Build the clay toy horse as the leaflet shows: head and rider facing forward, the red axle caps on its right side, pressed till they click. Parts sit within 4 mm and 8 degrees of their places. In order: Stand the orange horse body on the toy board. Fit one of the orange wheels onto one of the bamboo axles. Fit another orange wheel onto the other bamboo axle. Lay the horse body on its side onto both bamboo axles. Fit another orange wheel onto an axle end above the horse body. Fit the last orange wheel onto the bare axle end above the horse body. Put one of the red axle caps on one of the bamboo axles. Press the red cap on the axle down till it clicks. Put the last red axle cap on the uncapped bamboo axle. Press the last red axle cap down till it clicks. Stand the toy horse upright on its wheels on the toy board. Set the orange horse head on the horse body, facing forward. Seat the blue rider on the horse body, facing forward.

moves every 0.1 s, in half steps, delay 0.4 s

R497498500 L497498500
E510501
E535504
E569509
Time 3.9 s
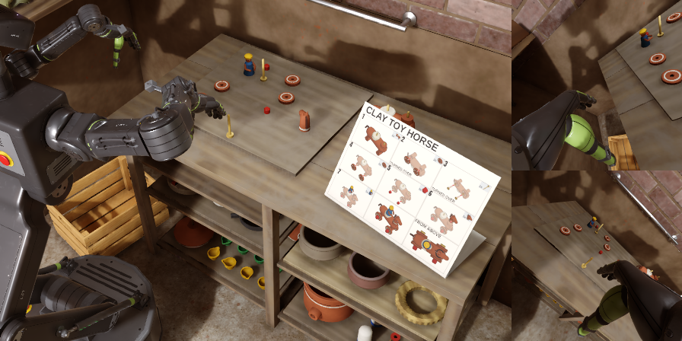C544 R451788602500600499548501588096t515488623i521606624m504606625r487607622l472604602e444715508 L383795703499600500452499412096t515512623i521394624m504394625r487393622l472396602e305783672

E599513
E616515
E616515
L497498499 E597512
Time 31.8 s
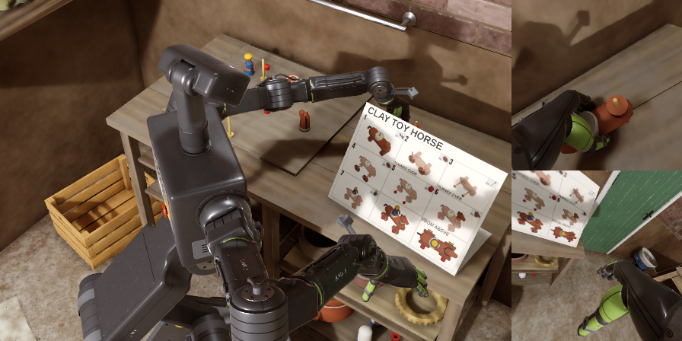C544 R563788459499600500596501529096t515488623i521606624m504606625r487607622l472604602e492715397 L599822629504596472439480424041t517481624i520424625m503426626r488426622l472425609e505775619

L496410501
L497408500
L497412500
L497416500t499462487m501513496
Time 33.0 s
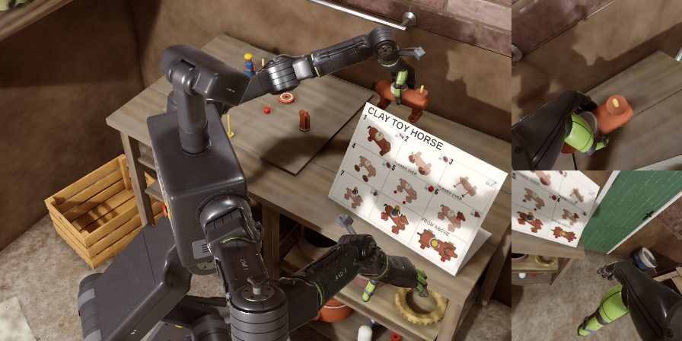C544 R563788459499600500596501529096t515488623i521606624m504606625r487607622l472604602e492715397 L599789629504596472439480424041t516481624i520424626m503426626r487426622l472424609e508760621

hold
L496496501
Lt498462487
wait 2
B498503502
B493513507
B487527513
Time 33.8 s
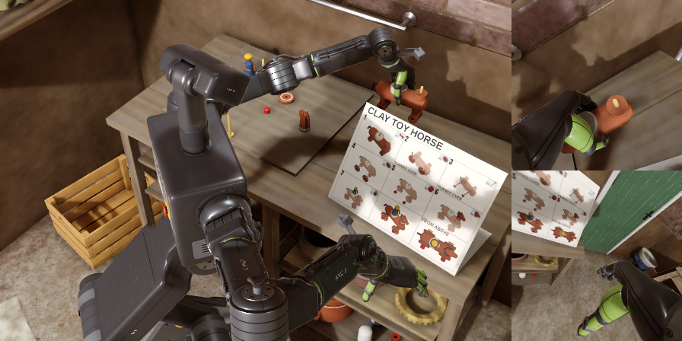C544 R563788459499600500596501529096t515488623i521606624m504606625r487607622l472604602e492715397 L599790629504596472439480424041t515481624i520424626m503426626r487426622l472424609e508761621

B480539519
B476547524
B474549526
B475547524
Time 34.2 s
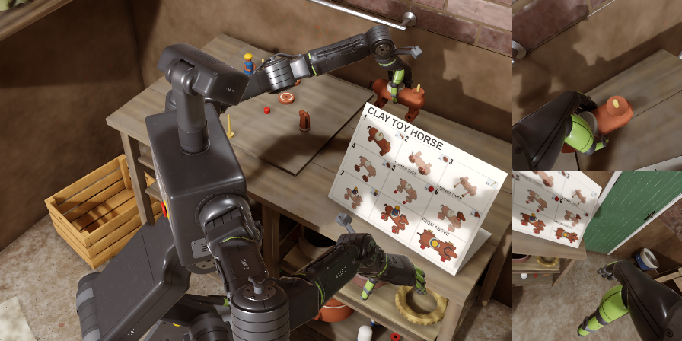C544 R562789462498600500595501530096t515488623i521606624m504606625r487607622l472604602e491715399 L596789633504596472440480423041t515481624i520425626m503426626r487426622l472424609e505761623

B479540520
B485529515
B492516509
hold
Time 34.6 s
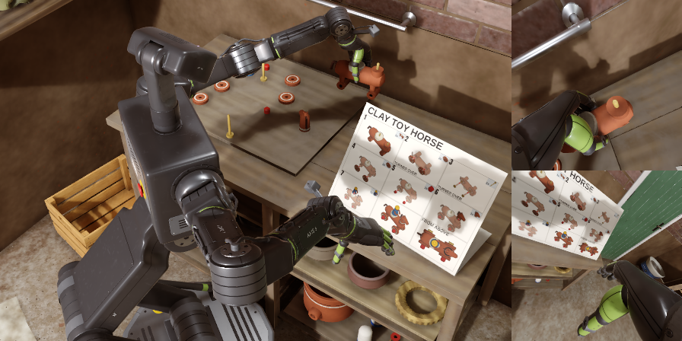C544 R547788489499600499593501537096t515488623i521606624m504606625r487607622l472604602e484714417 L568790662507596472446480418041t514481624i520425626m503426626r487426622l472424609e482761642

hold
hold
hold
hold
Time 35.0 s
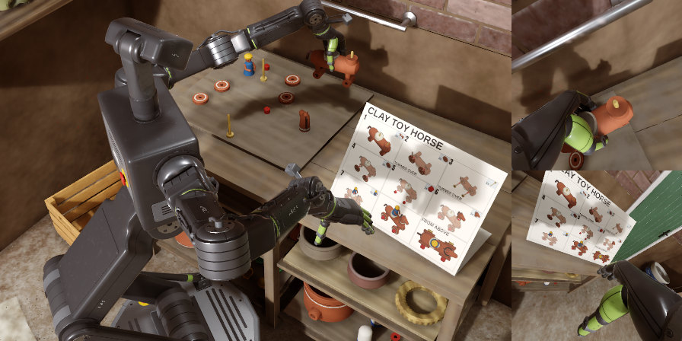C544 R540788501499600499591501541096t515488623i521606624m504606625r487607622l472604602e478715429 L554790675508596472449480417041t514481624i520425626m503426626r487425622l472424609e466760653

hold
hold
hold
hold
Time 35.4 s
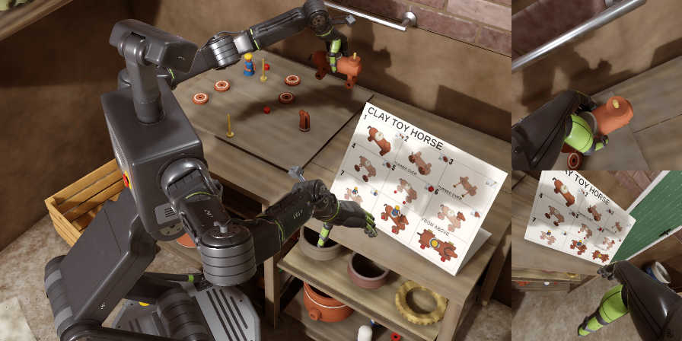C544 R541789499499600500591501541096t515488623i521606624m504606625r487607622l472604602e478715429 L556790673507596472449480417041t514481624i520425626m503426626r487426622l472424609e466761653

hold
L489496495500506500500t501461486l500503500
L480498492500514500500
L468502486500522500500
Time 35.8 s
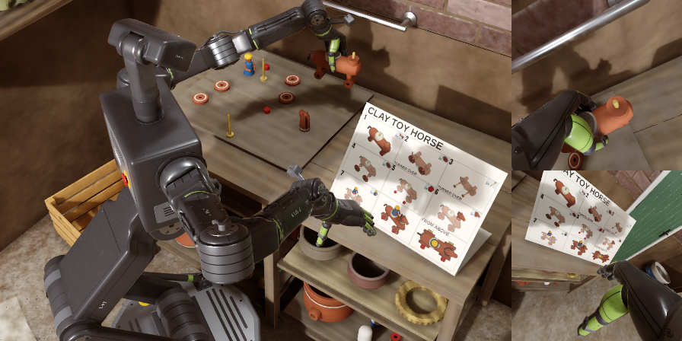C544 R541788500499600499591501541096t515488623i521606624m504606625r487607622l472604602e478715429 L555790674508596472449480417041t514481624i520425626m503426626r487426622l472424609e466761653

L460504479500530500500
L455504476500536500500
L454504474499538498500
L454504474499538498500
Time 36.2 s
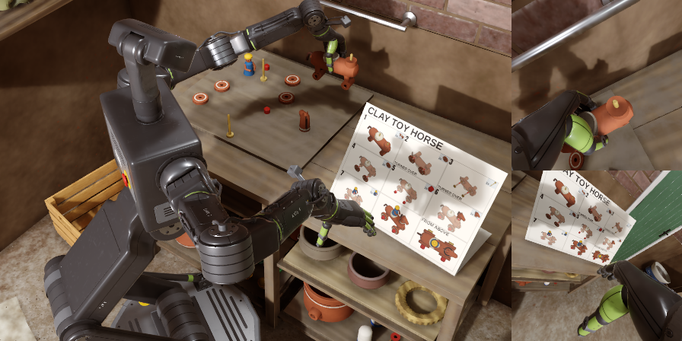C544 R541788500499600499591501541096t515488623i521606624m504606625r487607622l472604602e478715429 L553790672505596472443480420041t514481624i520425626m503426626r487426622l472424609e464762655

L454504474500540500500
L454504474500540500500
L454506474500538500500
L456504473500538500500
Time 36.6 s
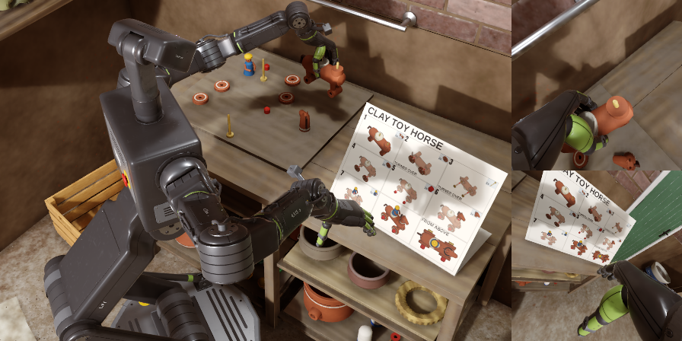C544 R541788500499600499591501541096t515488623i521606624m504606625r487607622l472604602e478715429 L543793666498596471424480439041t514481624i520425626m503426626r487426622l472424609e455768661

L455504471500538500500
L456504473500538500500
L454506474500538500500
L455506471500538500500e468504511
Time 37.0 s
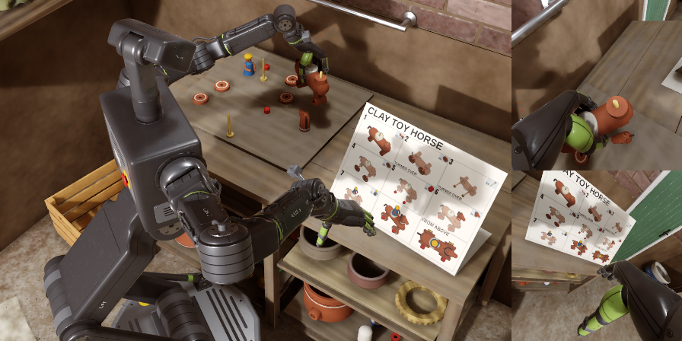C544 R541788500499600499591501541096t515488623i521606624m504606625r487607622l472604602e478715429 L533795661490596473409481464041t514481624i520425626m503426626r487426622l472424609e446773664

L456504473500538500500
L456504473498538501500
L455504471498538501500
L456504473500538500500
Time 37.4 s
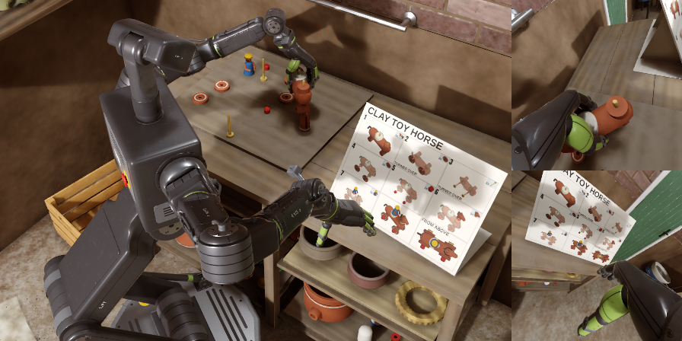C544 R541788500499600499591501541096t515488623i521606624m504606625r487607622l472604602e478715429 L523797655483596477402481492041t514481624i520425626m503426626r487426622l472424609e439775667

L456506473500538500500
L455506471500538500500
L455504471499538498500
L456506473500536500500
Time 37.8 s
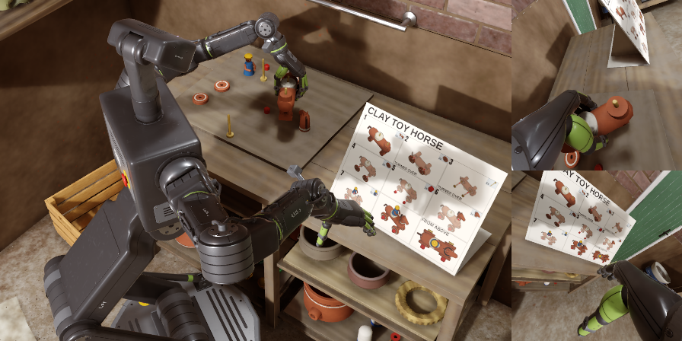C544 R541788500499600499591501541096t515488623i521606624m504606625r487607622l472604602e479715429 L513799649477596483404481521041t514481624i520425626m503426626r487426622l472424609e433777668

L460510475500534500500
L469520481500526500500
L479530488500516500500
L490538493
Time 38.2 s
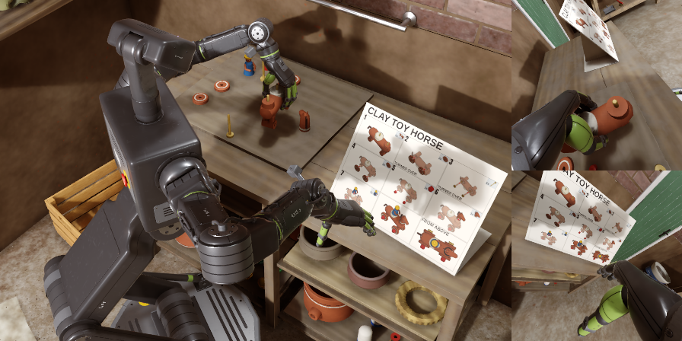C544 R541788500499600499591501541096t515488623i521606624m504606625r487607622l472604602e479715429 L503802643474596490414481548041t514481624i520425626m503426626r487426622l472424609e428778669

L496542498500502500500
L497534500
L499520498
L500506500
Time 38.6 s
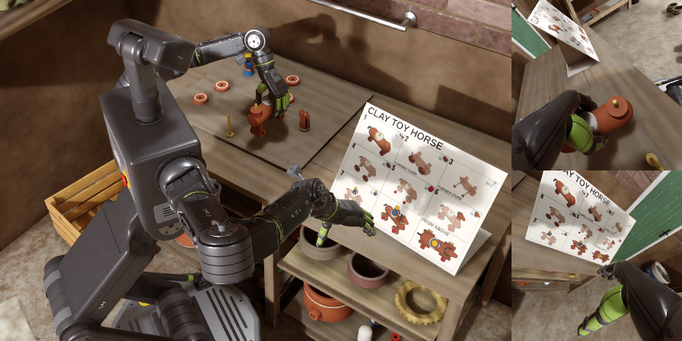C544 R541788500499600499591501541096t515488623i521606624m504606625r487607622l472604602e479715429 L497808639472596495424481562041t514481624i520425626m503426626r487426622l472424609e424780669

hold
L499494498
hold
hold
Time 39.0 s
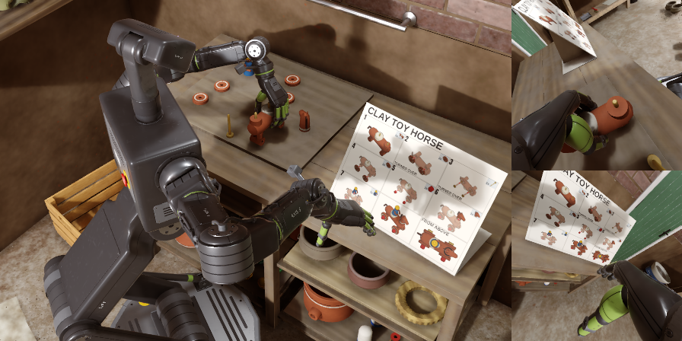C544 R541788500499600499591501541096t515488623i521606624m504606625r487607622l472604602e479715429 L497815639472596495424481562041t514481624i520425626m503426626r487426622l472424609e422783668

hold
L500496500
L500500500502496499500
L500502500
L497504500
L497506500
L500506500
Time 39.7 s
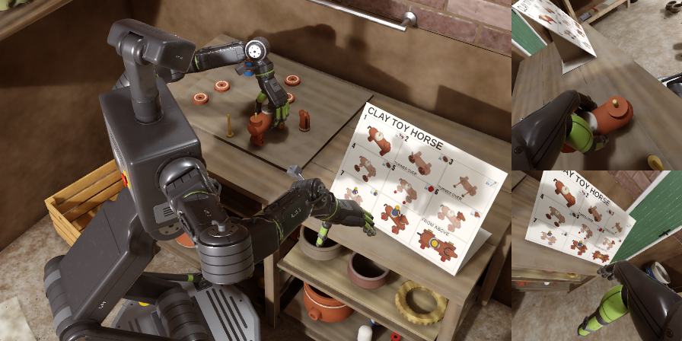C544 R541788500499600499591501541096t515488623i521606624m504606625r487607622l472604602e479715429 L497816639472596495424481562041t514481624i520425626m503426626r487426622l472424609e422783668

L500504500
L499494498
Lt501461487i501522494m501513495r501506499
hold
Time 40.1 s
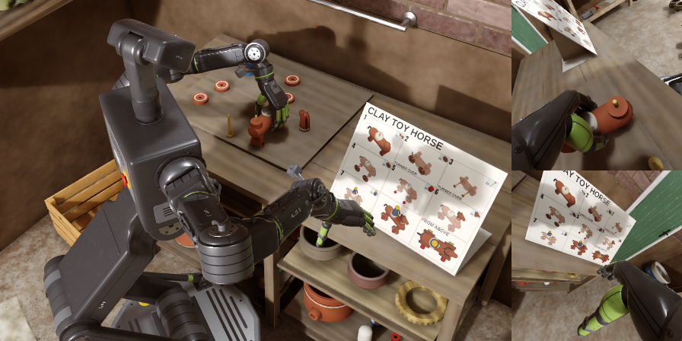C544 R541788500499600499591501541096t515488623i521606624m504606625r487607622l472604602e479715429 L497818639472596495423481561041t514481624i520425626m503426626r487426622l472424609e422784668

hold
hold
hold
Lt501463489i499521495
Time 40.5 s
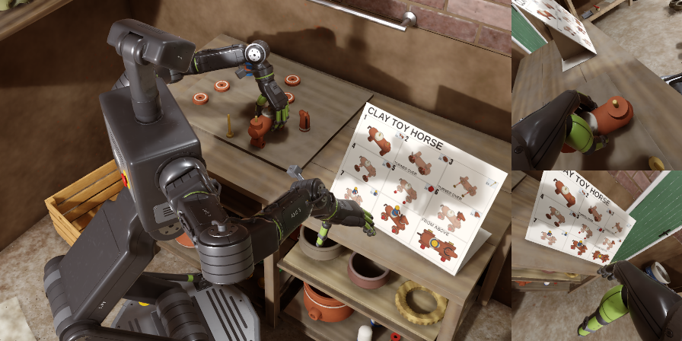C544 R541788500499600499591501541096t515488623i521606624m504606625r487607622l472604602e479715429 L497818639472596495423481561041t514482624i521425626m504426625r487426622l472424609e422784668

L497498500t500481496i500510498m500506498r500503499l500502500
Lt500501500i500499500m500499500r500499500l500499500
Lt500502500i500497500m500497500r500497500l500497500
Lt500504500i500496500m500496500r500495500l500496500
Lt500511500i500489500m500489500r500491500l499489500
Lt500517499i500481499m500482499r500483500l500484498
Lt500512500i500487500m500487500r500487500l500488498
Li500495500
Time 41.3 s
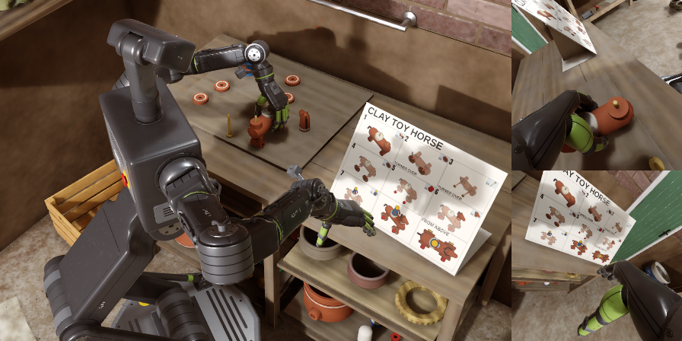C544 R541788500499600499591501541096t515488623i521606624m504606625r487607622l472604602e479715429 L497818639473596495423481561046t515484624i522423626m504424625r488424622l472422609e421784668

hold
Lt501499500
L500492500
L503482500
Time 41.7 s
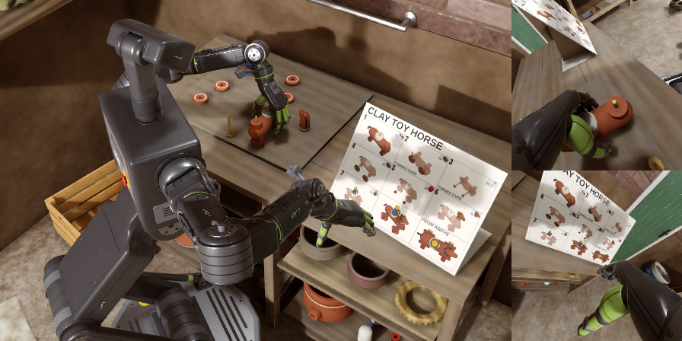C544 R540788500499600499591501541096t515488623i521606624m504606625r487607622l472604602e479715429 L497818639473596495423481561076t514499624i522406625m504408625r488409622l472407608e421784668

L508466501
L512448503
L512432503
L511424502
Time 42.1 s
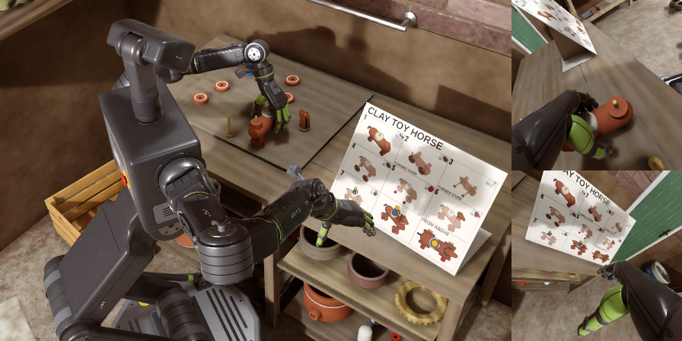C544 R540788500499600499591501541096t515488623i521606624m504606625r487607622l472604602e479715429 L497817639473596495423481561076t515499624i522407626m504407625r488407622l472406607e422784668

L508432501
L504452502
L501472502
hold
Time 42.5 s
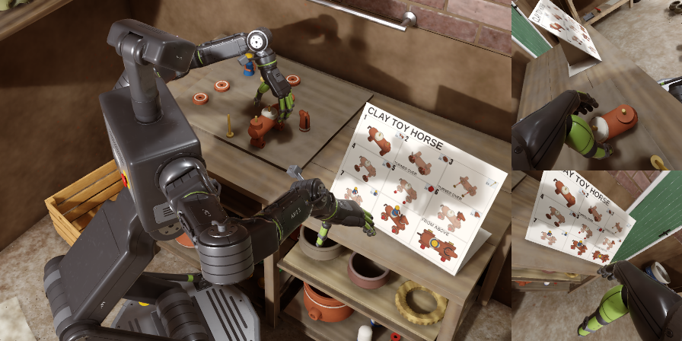C544 R540788500499600499591501541096t515488623i521606624m504606625r487607622l472604602e479715429 L500805640473596495423481561076t515499624i522407626m504407625r488407622l472406607e426781668

hold
hold
hold
hold
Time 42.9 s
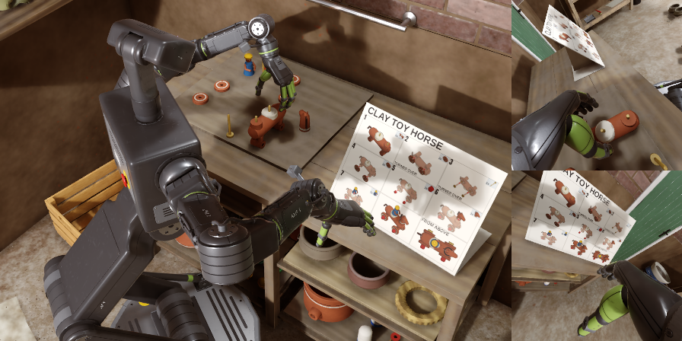C544 R540788500499600499591501541096t515488623i521606624m504606625r487607622l472604602e479715429 L501796640473596495423481561076t515499624i522407626m504407625r488407622l472406607e431777669

L500500500
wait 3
Lt500501500i500499500
Lt500504500i500496500m501498500r500508499l500502501
Lt500509500i501491500m501493500r500529490l502519503
Lt500511499i502492500m502489500r501548468l506548490
Lt500509499i502492499m502489500r502542454l507554464
Lt500505499r502522456l504533451
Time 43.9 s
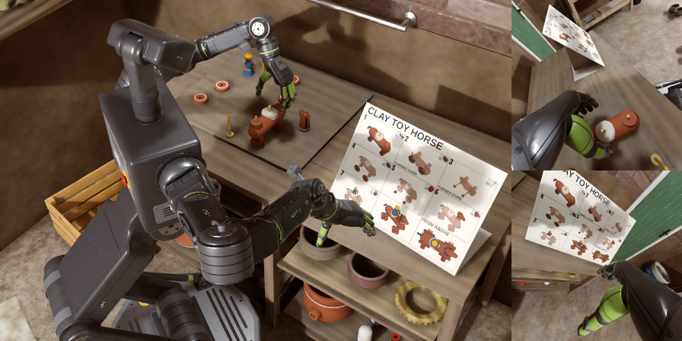C544 R540788500499600499591501541096t515488623i521606624m504606625r487607622l472604602e479715429 L501797640473596495423481561077t515499624i522407626m504407625r488407622l472406607e431777669

Lr501505475l500507465
Ll500498486
Lt500498501i500501500m500501500r500500497l501499495
L491498509500496497500t500489501i500511500m500512500l501500497
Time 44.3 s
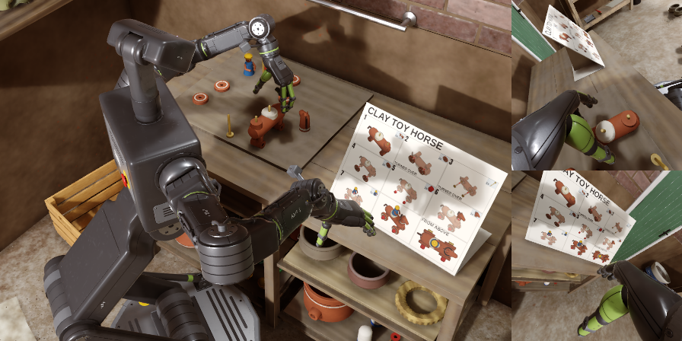C544 R540788500499600499591501541096t515488623i521606624m504606625r487607622l472604602e479715429 L501797640473596495423481561096t515511623i523397625m506396626r489458583l479461587e431777669

L483500524500492497500t500488501
L468500548502486496500t500487501i500508499m500511500
L453500568505478494500i500507499m500510499
L442498584506472491500i500505500m500505500
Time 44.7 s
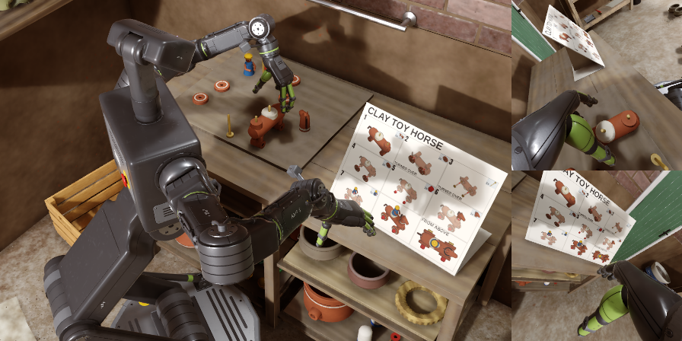C544 R541788500499600499591501541096t515488623i521606624m504606625r487607622l472604602e479715429 L501797640473596495422481560096t515511623i523399626m506395625r490460566l479461561e431777669

L440498591504472492500t500498498i500504500m500505500
L440502591504472492500t500501500i500504500m500503500
L441506589506470491500t501486500i500510500m500511499r500500498l500500498
L443516585507470493500t500496500i500502500m500502500r501500500l500500499
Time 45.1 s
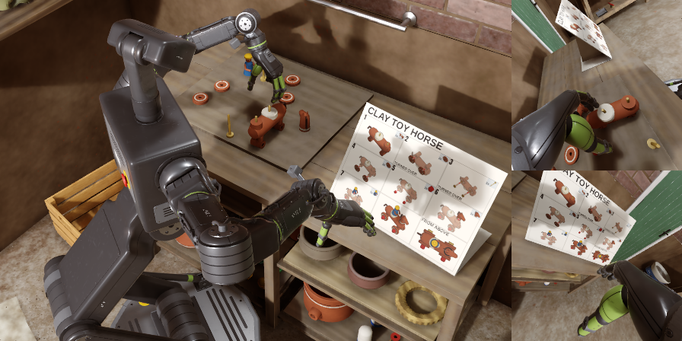C544 R541788500499600499591501541096t515488623i521606624m504606625r487607622l472604602e479715429 L494797652478597494414483549070t515496626i523411625m506410625r490460566l479461560e419775672

L445532581507472493500t500484499i500506500m500506499r500500498l500500498
L447546580506472491500t499505499i500494500m500495500r500500501l500500501
L450550578506472491500e451394484
L450552578506470491500m500495501
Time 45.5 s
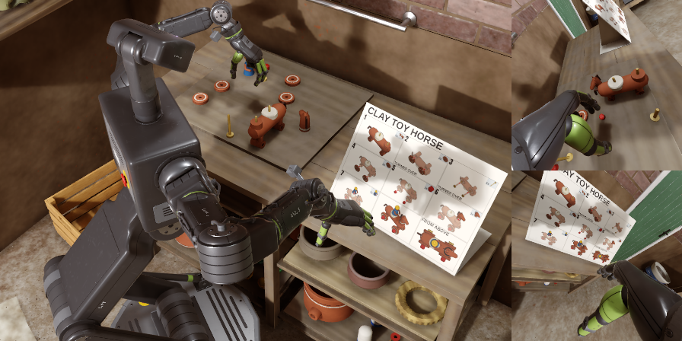C544 R540788500499600499591501541096t515488623i521606624m504606625r487607622l472604602e479715429 L481798672486599494405488528057t516490625i523419625m506418625r490460565l479461559e397766673

L450552581506470491500r500500501
L452552574507472493500
L458552562505476494500
L472542543505484496500
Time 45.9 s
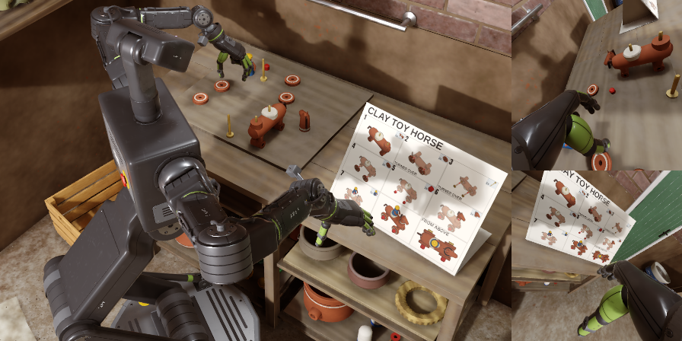C544 R540788500499600499591501541096t515488623i521606624m504606625r487607622l472604602e479715429 L469809690493600495400493506061t515491624i523415625m506415625r490460565l478461559e382745671

L488528521503492498500
L496514505
L500504500
hold
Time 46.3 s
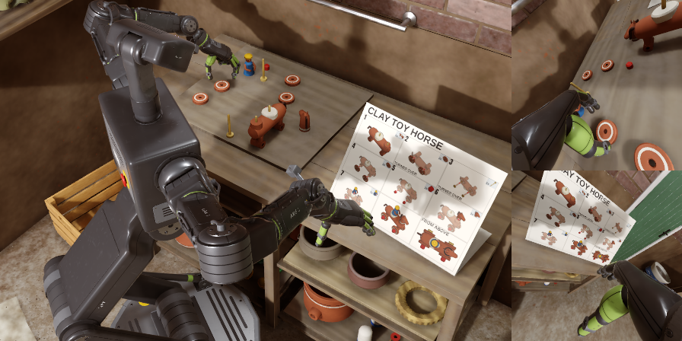C544 R540788500499600499591501541096t515488623i521606624m504606625r487607622l472604602e479715429 L459820705499600498401499486064t515493624i523414625m506414625r490460566l478461560e379739669

hold
hold
hold
hold
L503498498
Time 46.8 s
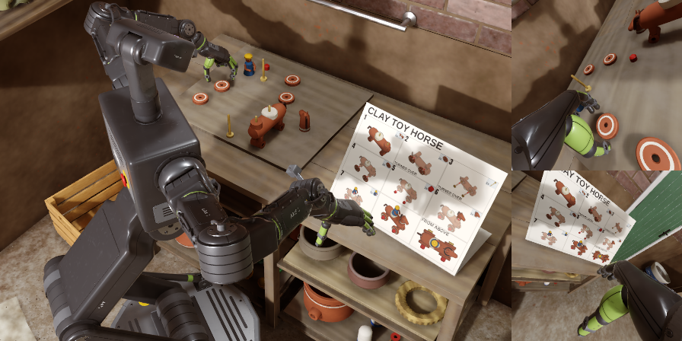C544 R540788500499600499591501541096t515488623i521606624m504606625r487607622l472604602e479715429 L459823707500600499401500484064t515493624i523414625m506414625r490460566l478461560e379741669

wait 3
L502504499
L502510499
L500518497
L500522497
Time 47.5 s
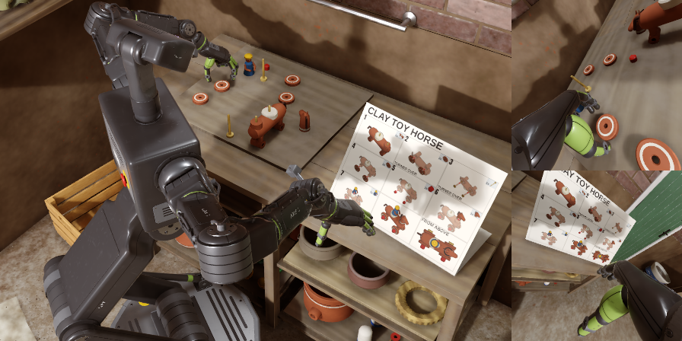C544 R540788500499600499591501541096t515488623i521606624m504606625r487607622l472604602e479715429 L459823707500600499401500484064t515493624i523414625m506414625r490460566l478461560e379741669

L502520499
L502514499
L500506500
hold
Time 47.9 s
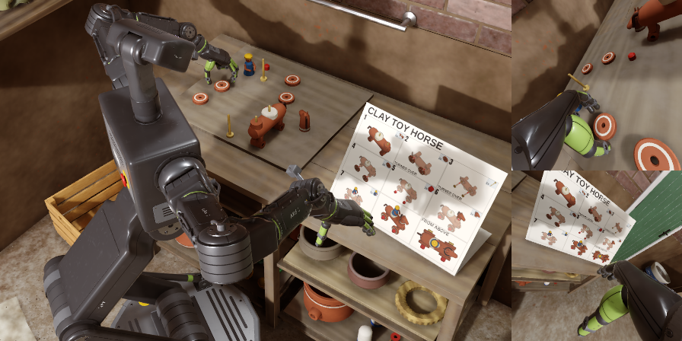C544 R540788500499600499591501541096t515488623i521606624m504606625r487607622l472604602e479715429 L459826707500600499401499484064t515493624i523414625m506414625r490460566l478461560e380742669

hold
hold
L502500499
L502504499
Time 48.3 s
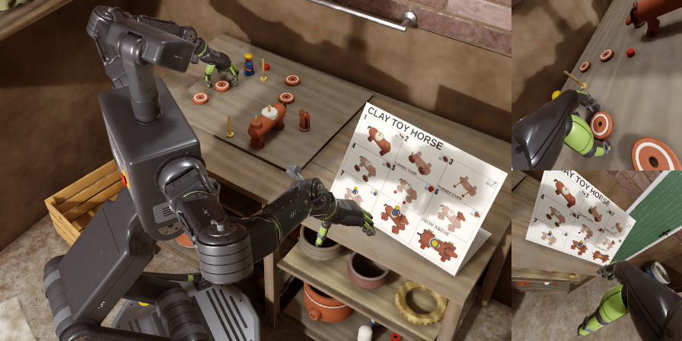C544 R540788500499600499591501541096t515488623i521606624m504606625r487607622l472604602e479715429 L459829707500600499401500484064t515493624i523414625m506414625r490460566l478461560e380744670

L502506499
L502508499
L500510500
L499508498
L499498498
hold
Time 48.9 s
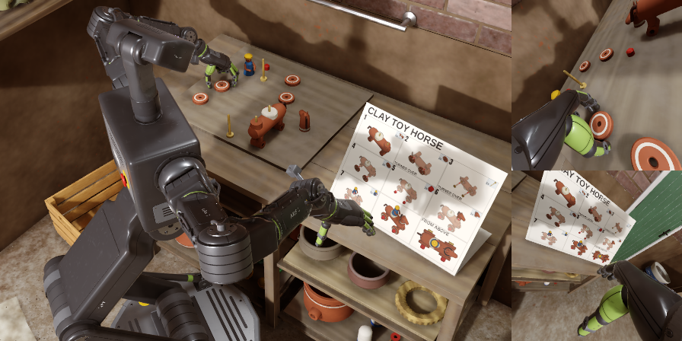C544 R540788500499600499591501541096t515488623i521606624m504606625r487607622l472604602e479715429 L459830707500600499401500484064t515493624i523414625m506414625r490460566l478461560e381745670

hold
hold
hold
hold
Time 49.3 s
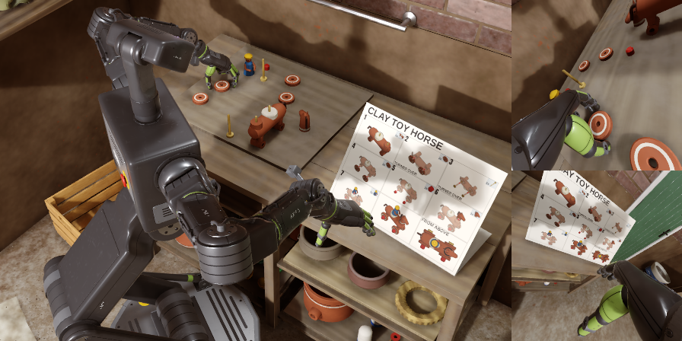C544 R540788500499600499591501541096t515488623i521606624m504606625r487607622l472604602e479715429 L459831706500600500401500484064t514493624i523414625m506413625r490460566l478461560e381745670

hold
L500498500
L500496500
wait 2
Lt501493500i500506500m500506500
Lt501497500i500501500m500501500
Lt501491500i500504500m500503499r500500499l501500499
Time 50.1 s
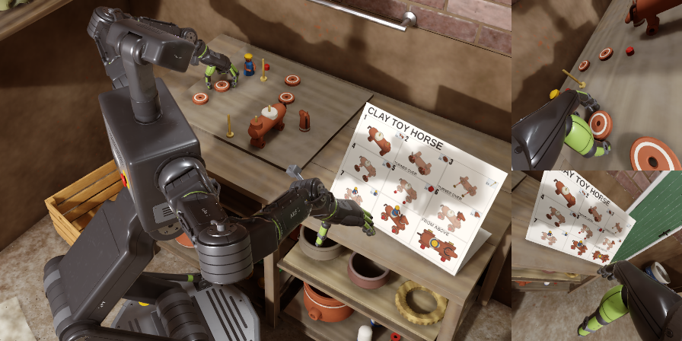C544 R540788500499600499591501541096t515488623i521606624m504606625r487607622l472604602e479715429 L459830707500600499401500484064t514493624i523414625m506414625r490460566l478461560e381745670

Lt500495500i500505500m500505500r499500500l501500500
Li500505500m500505500r500500501
Lt500502500i501500500m500505500
Lt500494500i500502500m500501500r500500499
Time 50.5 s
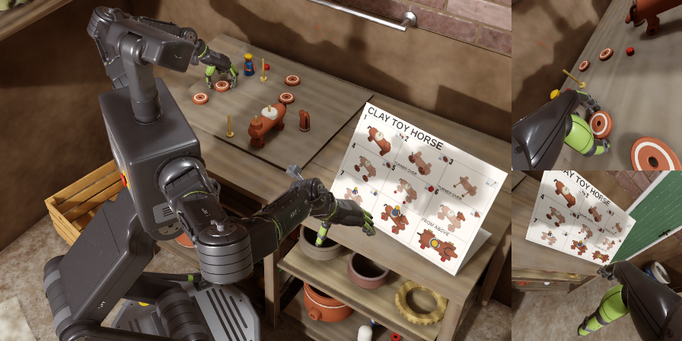C544 R540788500499600499591501541096t515488623i521606624m504606625r487607622l472604602e479715429 L459830707500600499401500484057t515489624i523417625m506416625r490460566l478461560e381745670

Lt501487499i500505500m500503499r500500497l500500498
Lt501480497i499508499m500506498
Lt501482497r500500497l501500497
Lt501482497i499510499m500509498r500500497
Lt501483497r500500497l501499497
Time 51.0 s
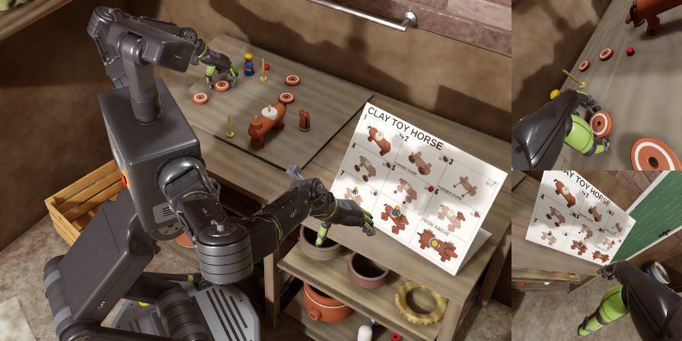C544 R540788500499600499591501541096t515488623i521606624m504606625r487607622l472604602e479715429 L459830707500600499401500484052t515486624i524419625m506420625r490460566l479461560e381745670

Lr500500497
L500496500r500500497l500500498
L502488499l500500498
L503478500r500499497l500500498
L514460502
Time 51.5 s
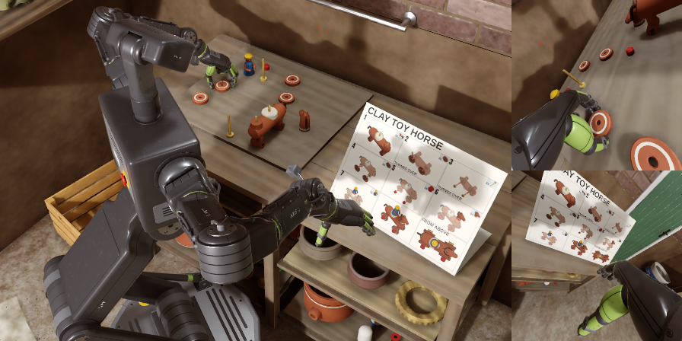C544 R540788500499600499591501541096t515488623i521606624m504606625r487607622l472604602e479715429 L459830707500600499401500484049t515484624i524419625m506420625r490460562l479461556e381745670

L528444505l500499498
L546438509
L562436514r500499499
L571438520
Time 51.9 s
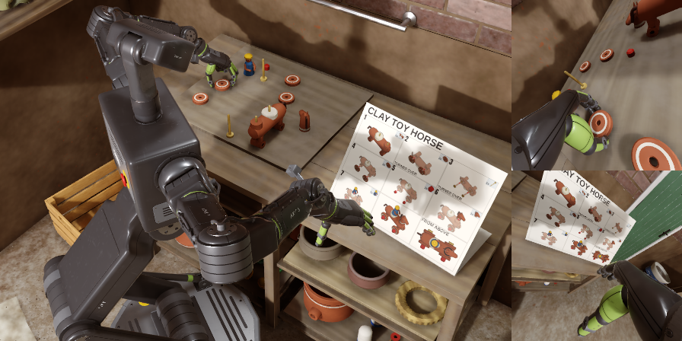C544 R540788500499600499591501541096t515488623i521606624m504606625r487607622l472604602e479715429 L459828707500600499401499484049t515484624i524420625m506420625r490460559l479460553e380744670

L575442522
L582456525r499499499l500499499
L588468523
L580484519
